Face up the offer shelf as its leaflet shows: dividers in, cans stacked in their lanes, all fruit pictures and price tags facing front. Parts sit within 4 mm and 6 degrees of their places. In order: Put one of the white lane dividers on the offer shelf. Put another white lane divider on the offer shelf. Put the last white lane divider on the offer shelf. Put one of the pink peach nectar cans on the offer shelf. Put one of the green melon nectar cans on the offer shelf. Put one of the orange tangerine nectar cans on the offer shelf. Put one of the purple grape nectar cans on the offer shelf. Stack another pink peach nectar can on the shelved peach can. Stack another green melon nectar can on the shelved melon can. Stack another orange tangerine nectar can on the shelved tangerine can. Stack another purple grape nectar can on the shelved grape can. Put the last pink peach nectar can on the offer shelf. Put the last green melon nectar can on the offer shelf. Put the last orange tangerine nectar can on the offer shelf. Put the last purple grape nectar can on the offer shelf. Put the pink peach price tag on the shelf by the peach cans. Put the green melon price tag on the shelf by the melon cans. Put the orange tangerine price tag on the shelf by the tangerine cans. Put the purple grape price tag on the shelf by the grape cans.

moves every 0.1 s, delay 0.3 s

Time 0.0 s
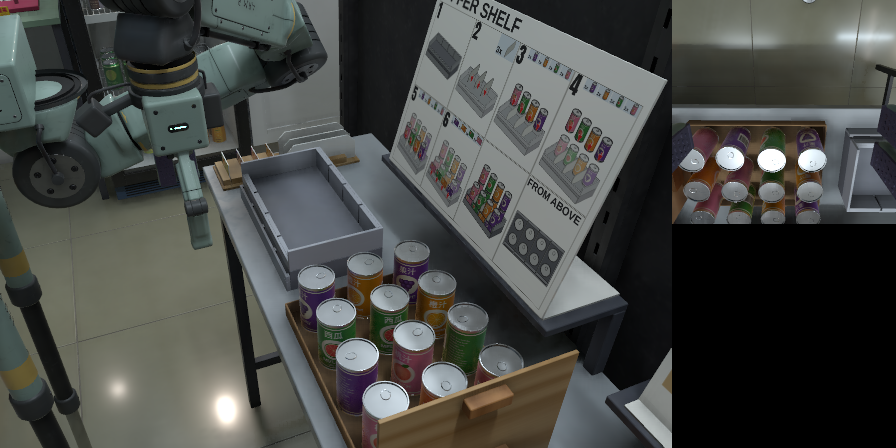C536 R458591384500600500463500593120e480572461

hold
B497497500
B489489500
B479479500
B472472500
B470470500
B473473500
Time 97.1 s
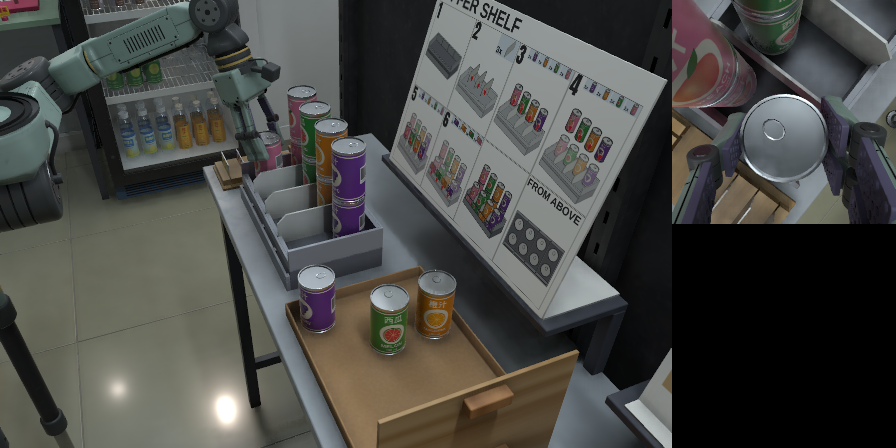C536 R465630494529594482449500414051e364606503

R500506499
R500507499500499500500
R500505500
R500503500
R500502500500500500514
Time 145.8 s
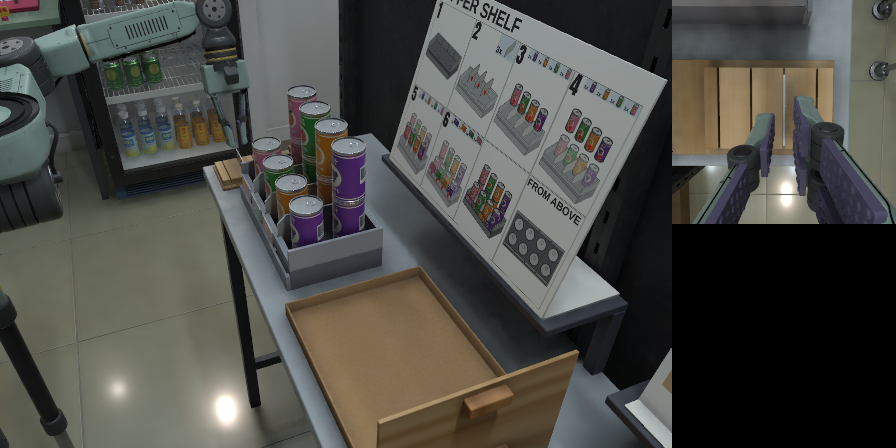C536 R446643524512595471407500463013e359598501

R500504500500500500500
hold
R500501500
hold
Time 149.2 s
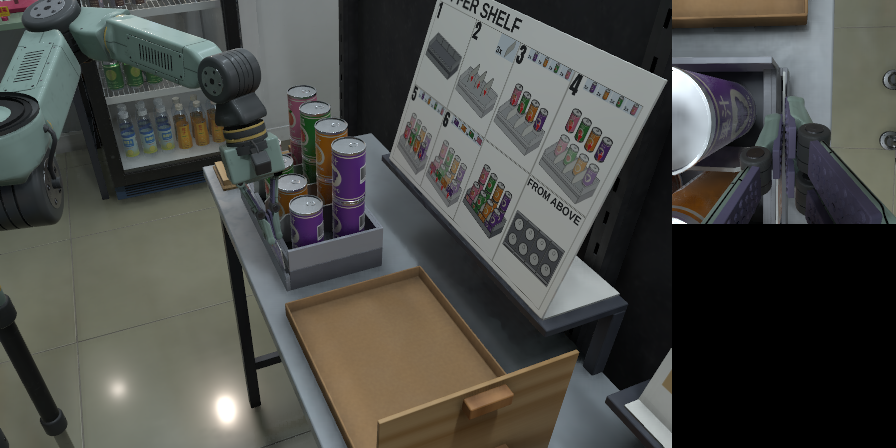C536 R472640442520595475408509463001e382580504

R500505500
hold
hold
hold
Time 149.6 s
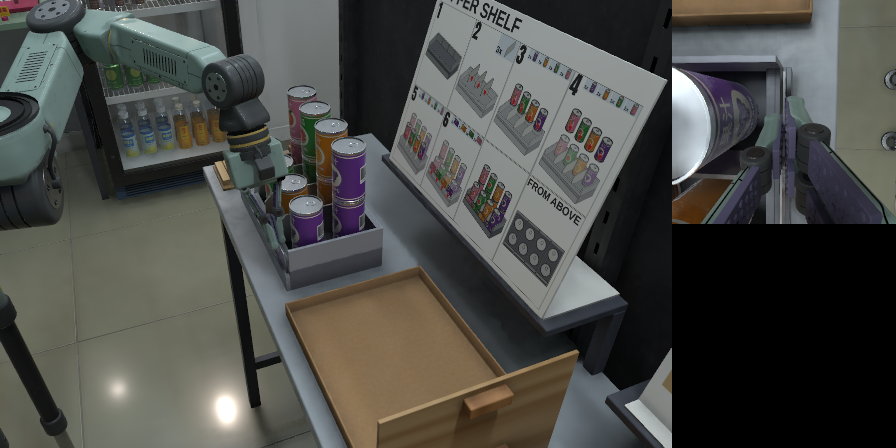C536 R473643442520595475408509463001e383581504

R500500500500500500514
hold
R500500500500500500504
hold
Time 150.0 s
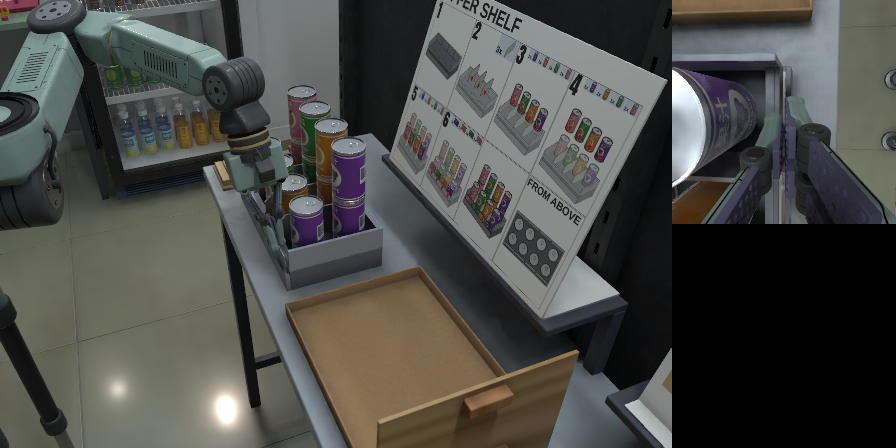C536 R473643442520595475408509463001e383581504

hold
hold
hold
hold
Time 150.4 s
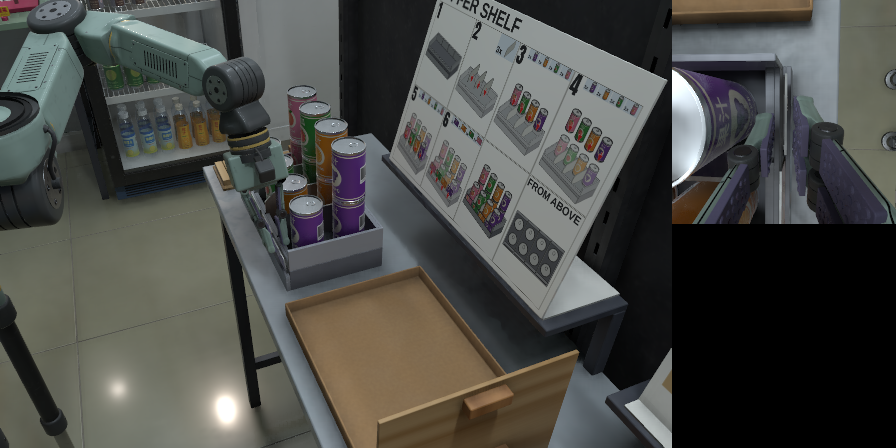C536 R473643442520595474408509463006e383581504

hold
R503498502
R505496502
R504497502
hold
R500499500
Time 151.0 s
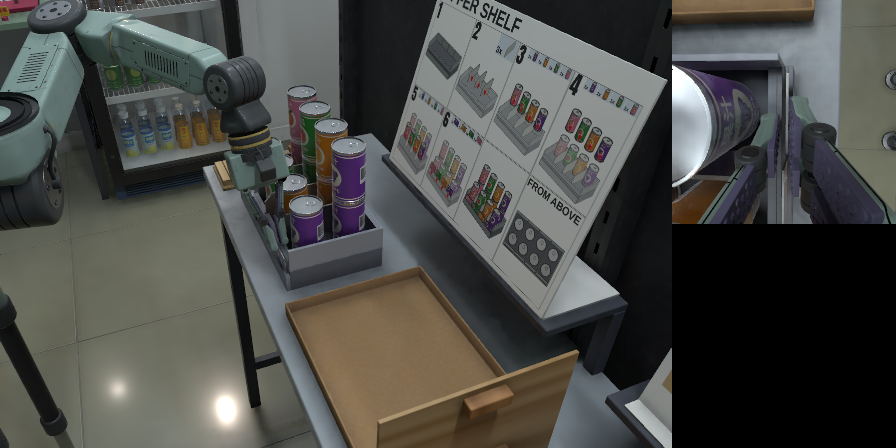C536 R474643443520595474408509463006e383581504

R498498499
R497492499
R495485498
R489478496
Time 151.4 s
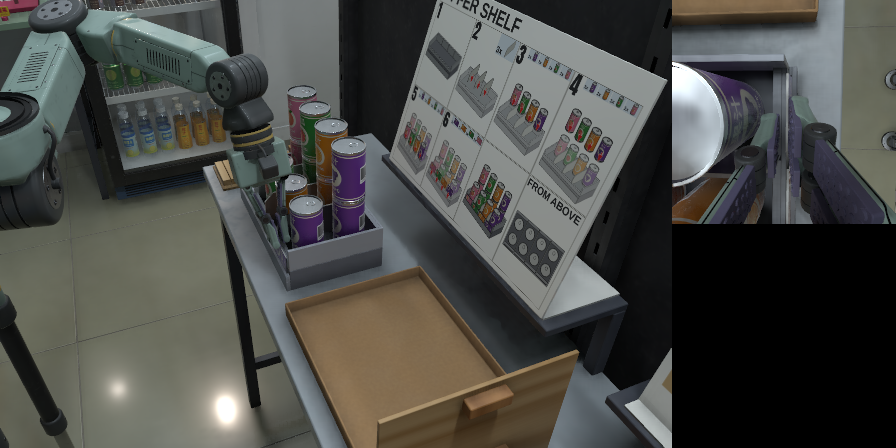C536 R474642443520595474408509463006e383581504

R482473493501502500500
R474467495504511502500
R471464498508522503540
R473467504511533504540
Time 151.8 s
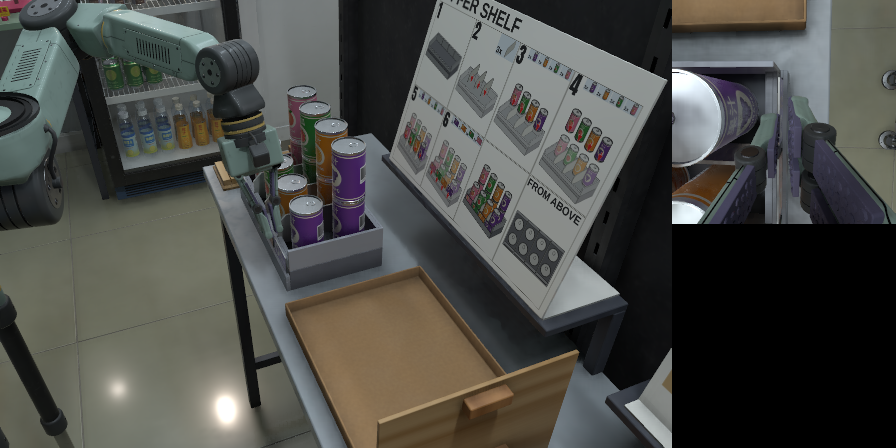C536 R468632441519595475407510465006e379578503

R477471510514541504540
R481476513516543502540
R483478514516543499540e507498500
R483478515516544496540e500502500
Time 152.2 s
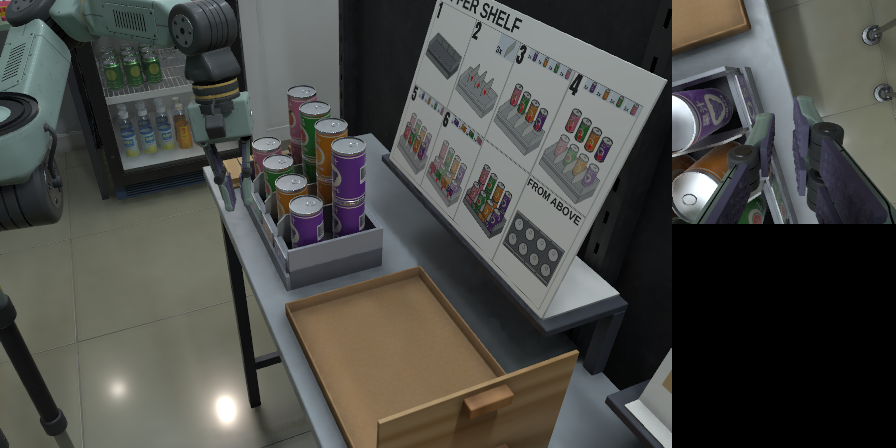C536 R458620443507599484401508507021e379574502

R483477515516544494540e485497497
R482476515514542492540e469495493
R483476515512538492540e458496491
R485480513509531493540e461501491
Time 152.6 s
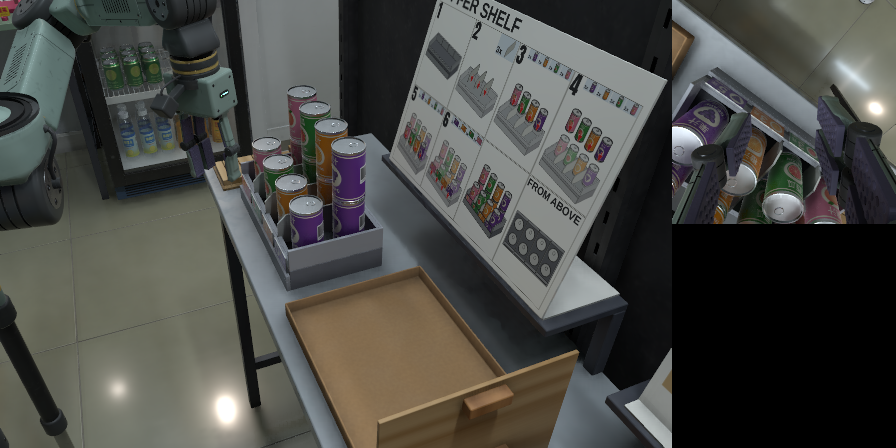C536 R451610448509600503424505564056e378574502

R489486509506521494540e470505493
R494492505503511497534e482504496
Re495501499
hold
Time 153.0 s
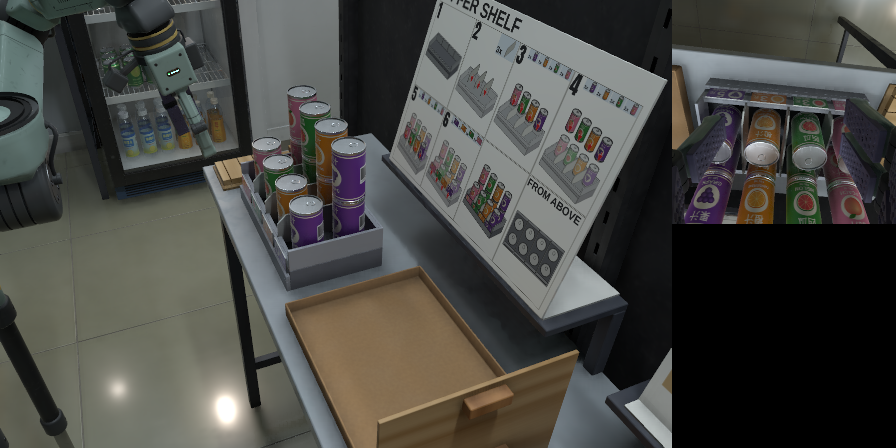C536 R444602454523597510460500591092e363574498

R500500500500500500500
hold
R500500500
hold
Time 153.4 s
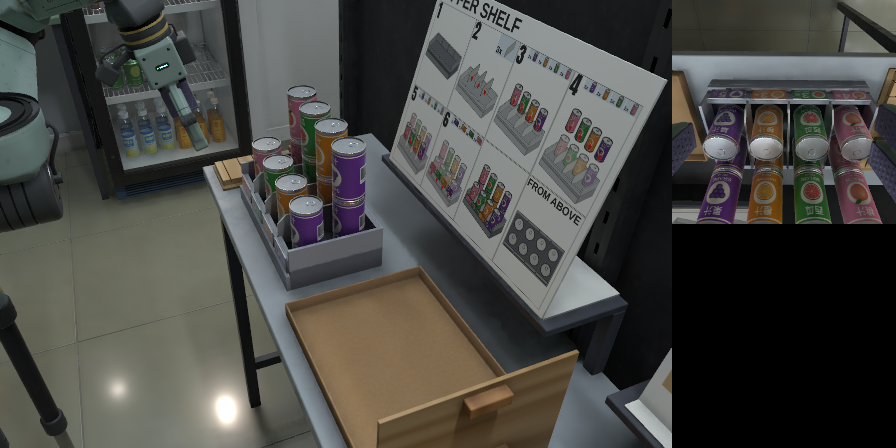C536 R444601454524597510463500593117e361575498

hold
hold
hold
hold
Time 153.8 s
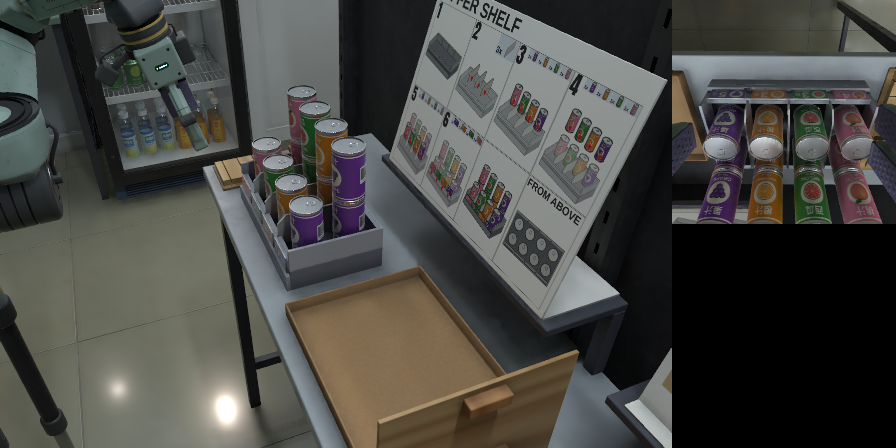C536 R444601454524597510463500593117e361575498

hold
hold
hold
hold
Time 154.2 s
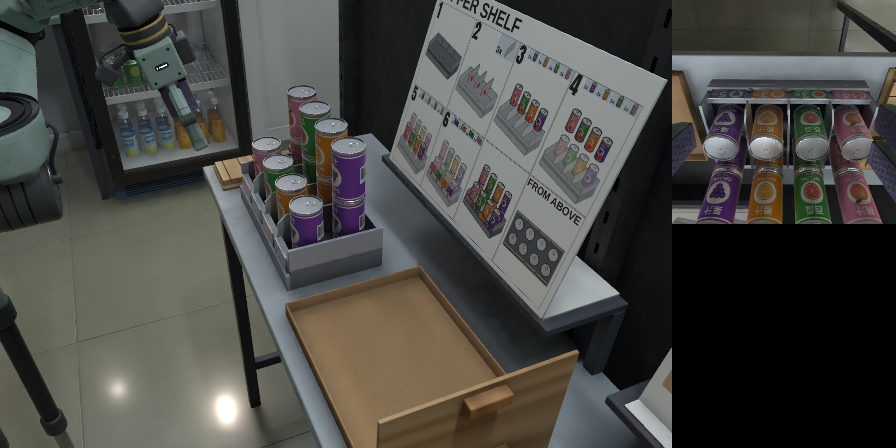C536 R444601454524597510463500593117e361575498

done
